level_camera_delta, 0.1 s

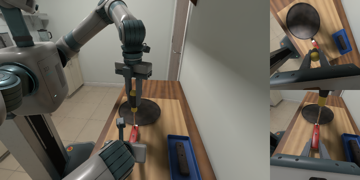R -23 456 346, 10 71 70, 99 0 -15, 30. L -10 294 430, 0 100 0, 88 0 -48, 29. Base. Camera 505, -1 49 87, 100 2 0

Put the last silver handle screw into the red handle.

R500500500500500500490 L501504499499567501471 B500500500
